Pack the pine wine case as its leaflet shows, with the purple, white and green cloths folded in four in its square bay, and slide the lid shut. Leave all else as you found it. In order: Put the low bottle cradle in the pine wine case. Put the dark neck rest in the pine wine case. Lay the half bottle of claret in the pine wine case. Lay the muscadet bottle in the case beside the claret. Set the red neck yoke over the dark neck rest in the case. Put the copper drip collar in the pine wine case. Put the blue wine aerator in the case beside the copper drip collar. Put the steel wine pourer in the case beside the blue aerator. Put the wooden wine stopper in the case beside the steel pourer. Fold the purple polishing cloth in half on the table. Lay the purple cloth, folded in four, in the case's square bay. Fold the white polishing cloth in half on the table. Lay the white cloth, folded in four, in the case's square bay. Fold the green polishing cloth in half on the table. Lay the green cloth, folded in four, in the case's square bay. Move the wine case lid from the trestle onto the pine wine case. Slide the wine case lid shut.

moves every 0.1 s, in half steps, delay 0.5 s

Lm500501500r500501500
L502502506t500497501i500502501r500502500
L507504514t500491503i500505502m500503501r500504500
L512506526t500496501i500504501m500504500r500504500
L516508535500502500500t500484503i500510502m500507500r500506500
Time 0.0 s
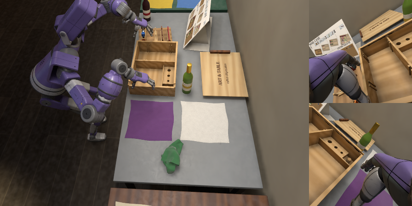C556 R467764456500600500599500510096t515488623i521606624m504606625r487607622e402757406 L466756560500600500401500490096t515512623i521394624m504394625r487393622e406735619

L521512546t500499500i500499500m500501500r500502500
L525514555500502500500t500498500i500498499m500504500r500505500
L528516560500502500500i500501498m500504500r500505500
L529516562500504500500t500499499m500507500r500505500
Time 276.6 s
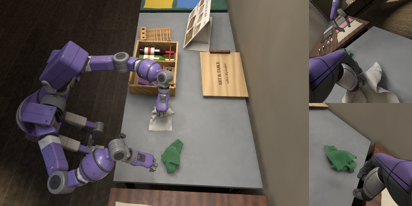C556 R475769340500600500600500491030t515524624i521569625m504569625r488570622e386748315 L492778419500600500514500599000t515457622i521441626m504443625r487447621e439739482

L495454503
L494462502
L496472501
L498484501
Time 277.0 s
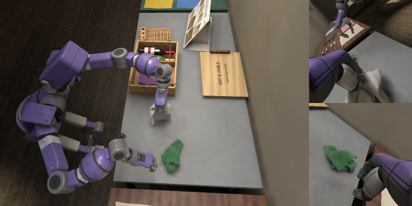C556 R475768340500600500600500491030t515524624i521569625m504569625r488570622e386748315 L490765420500600500514500599000t515457622i521441626m504443625r487447621e438732483

hold
hold
hold
hold
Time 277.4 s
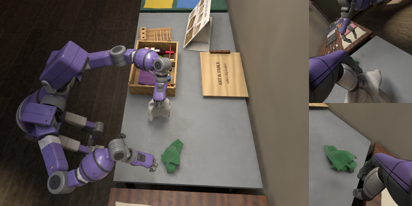C556 R475768340500600500600500491030t515524624i521569625m504569625r488570622e386748315 L489757420500600500514500599000t515457622i521441626m504443625r487447621e437728482

hold
hold
hold
hold
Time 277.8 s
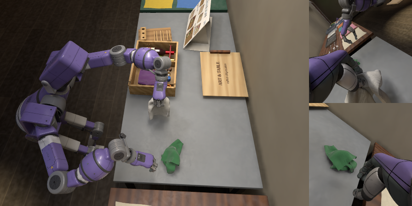C556 R475768340500600500600500491030t515524624i521569625m504569625r488570622e386748315 L489756420500600500514500599000t515457622i521441626m504443625r487447621e437727482

hold
hold
hold
hold
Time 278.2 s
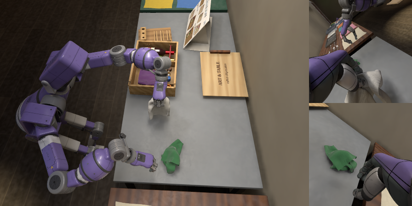C556 R475768340500600500600500491030t515524624i521569625m504569625r488570622e386748315 L489756420500600500514500599000t515457622i521441626m504443625r487447621e437727482

hold
hold
hold
hold
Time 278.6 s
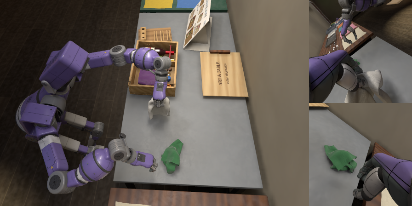C556 R475768340500600500600500491030t515524624i521569625m504569625r488570622e386748315 L489756420500600500514500599000t515457622i521441626m504443625r487447621e437727482

hold
hold
L497492507502500499500
L494484513
